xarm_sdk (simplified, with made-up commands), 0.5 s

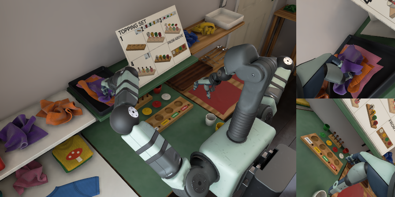R 400 -303 279, 0 0 -100, 100 -1 0, 81, tips 13 -11 103, 18 87 105, 3 90 106, -10 91 103. L 631 119 390, 15 0 -99, -99 1 -15, 0, tips 13 -28 104, 18 -40 105, 3 -39 106, -11 -39 102. Base. Camera -126 573 1165, 54 -49 -69, -68 -73 -1
right.set_servo_cartesian([400.3, -303.0, 279.4, -179.7, -0.3, 89.5])
right.set_gripper_position(850)
right.move_thumb(12.7, -10.6, 103.2)
right.move_index(17.7, 87.2, 104.9)
right.move_middle(3.3, 89.8, 105.5)
right.move_ring(-10.1, 90.6, 102.5)
left.set_servo_cartesian([631.2, 118.9, 390.0, -171.7, 0.0, -90.6])
left.set_gripper_position(0)
left.move_thumb(12.6, -28.1, 104.5)
left.move_index(18.1, -40.1, 104.9)
left.move_middle(2.7, -39.4, 106.1)
left.move_ring(-10.9, -38.8, 102.5)
base.move(0.0, 0.0, 0.0)

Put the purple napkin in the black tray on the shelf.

right.set_servo_cartesian([400.2, -302.9, 279.5, -179.7, -0.3, 89.5])
right.set_gripper_position(847)
right.move_thumb(13.1, -10.1, 104.0)
right.move_index(17.8, 88.6, 105.1)
right.move_middle(3.4, 89.3, 105.5)
right.move_ring(-10.0, 90.5, 102.6)
left.set_servo_cartesian([631.3, 119.7, 384.8, -174.1, 0.2, -90.6])
left.move_thumb(17.4, -65.0, 84.2)
left.move_index(14.6, -18.5, 92.2)
left.move_middle(5.2, -26.9, 98.5)
left.move_ring(-10.8, -39.2, 102.3)
